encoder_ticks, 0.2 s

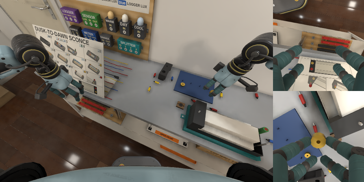R joints 113 82 -111 119 -87 83 88, 417 -326 953, 9 7 -99, -64 77 0, 21, tips 19 -18 131, 19 19 131, -19 11 129, -19 -10 129. L joints 103 76 -100 126 -88 88 125, 394 281 951, 4 -1 -100, 25 97 0, 55, tips 19 36 131, 19 -35 131, -19 -35 131, -19 35 131. Torso joints 669. Base. Head 0 55. Camera 126 2 1358, 57 0 -82, 0 -100 0
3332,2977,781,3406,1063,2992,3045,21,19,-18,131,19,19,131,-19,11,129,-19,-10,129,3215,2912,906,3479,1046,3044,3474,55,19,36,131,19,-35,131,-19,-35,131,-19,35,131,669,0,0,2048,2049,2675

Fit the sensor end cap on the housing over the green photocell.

3333,2979,781,3408,1063,2993,3045,6,19,-14,129,19,11,129,-19,10,129,-19,-11,129,3215,2913,907,3482,1046,3044,3475,56,19,36,131,19,-36,131,-19,-35,131,-19,35,131,669,-3,-24,1978,2049,2674
